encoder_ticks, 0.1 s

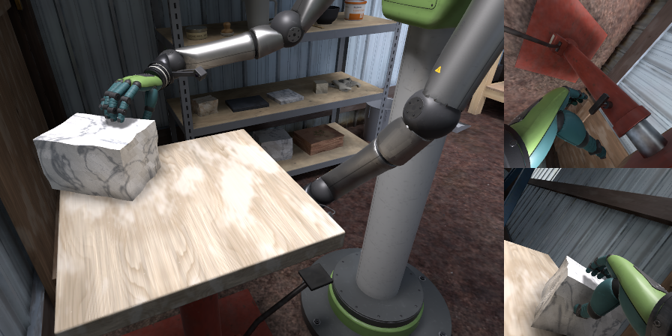R joints 41 3 -9 42 91 -49 -91, 729 -40 855, 39 55 -74, 44 59 68, 69, tips 15 4 124, 21 88 126, 4 89 125, -12 89 122, -28 95 107. L joints 22 3 -90 36 -58 -48 -54, 498 61 576, 98 -12 14, -16 -11 98, 96, tips 15 12 123, 21 -106 124, 4 -106 125, -13 -107 122, -28 -104 102. Camera 653 716 1173, -22 -82 -53, -96 26 -1
2516,2080,1941,2525,3086,1487,1018,69,15,4,124,21,88,126,4,89,125,-12,89,122,-28,95,107,2297,2081,1028,2460,1384,1497,1430,96,15,12,123,21,-106,124,4,-106,125,-13,-107,122,-28,-104,102

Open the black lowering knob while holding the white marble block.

2537,2064,1950,2468,3096,1490,974,43,15,17,124,21,77,126,4,77,125,-12,77,122,-27,81,110,2311,2062,1035,2432,1387,1507,1431,96,15,12,123,21,-106,124,4,-106,125,-13,-107,122,-28,-104,102
